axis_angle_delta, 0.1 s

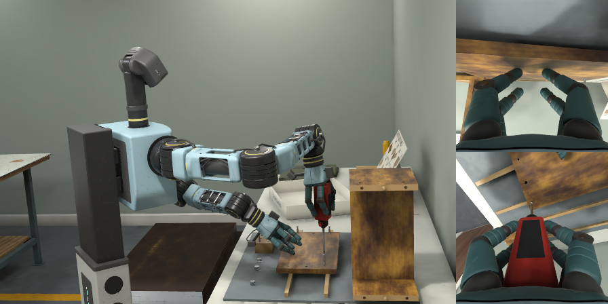R 466 -367 218, 9 -15 -98, 84 54 -1, 35, tips 19 -27 129, 19 24 129, -19 25 130, -19 -25 130. L 461 -211 66, 66 -43 -62, 54 84 0, 29, tips 19 23 131, 19 -22 131, -19 -22 131, -19 22 131. Base. Camera -614 -1853 770, 45 87 -20, 88 -47 -6

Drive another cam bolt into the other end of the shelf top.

right position: 0.1 0.0 -0.3; rotation: 0.38 0.93 0.01 0.1; gripper: 2.0; thumb: 0.0 3.1 -1.4; index: 0.0 -4.4 -2.8; middle: 0.0 -4.5 -2.8; ring: 0.1 4.5 -2.8
left position: 0.2 0.2 -0.9; rotation: 0.52 0.47 0.71 0.7; gripper: 3.1; thumb: 0.2 0.1 0.0; index: 0.0 -0.1 0.1; middle: 0.0 0.0 0.0; ring: 0.0 0.0 0.0
base: 0.0 0.0 0.0
